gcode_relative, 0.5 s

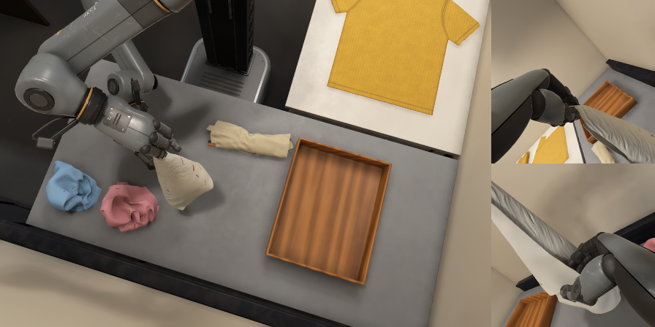R 579 98 243, 17 95 -26, 98 -17 -1, 31, tips 17 23 124, 26 71 125, 6 71 125, -15 71 121. L 606 134 475, -8 32 -94, -15 -94 -30, 0, tips 17 -46 123, 24 -55 126, 6 -45 123, -13 -47 121. Base. Camera 721 349 1165, -19 -6 -98, -30 95 0

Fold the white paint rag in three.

T1 G91 G1 X1.6 Y7.9 Z-3.3 A0.0 B0.0 C0.0 S31.4
T2 G91 G1 X0.0 Y0.0 Z0.0 A0.0 B0.0 C0.0 S0.2
